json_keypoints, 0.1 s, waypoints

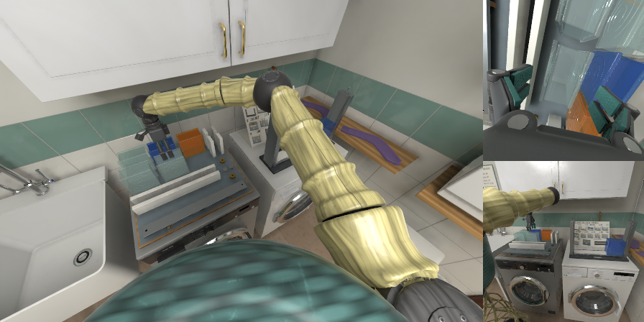R 737 276 1040, 0 0 -100, 92 38 0, 105. Base. Head -8 48. Camera 128 -11 1592, 66 -9 -75, -14 -99 0
{"arm": {"points": [737.1, 276.1, 1160.2, 679.2, 252.0, 1040.3, 794.7, 299.8, 1040.2]}, "base": [0.0, 0.0, 0.000], "head": [-0.141, 0.841]}

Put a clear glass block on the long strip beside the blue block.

{"arm": {"points": [736.5, 277.2, 1158.0, 678.6, 253.1, 1038.1, 794.1, 300.9, 1037.9]}, "head": [-0.141, 0.840]}
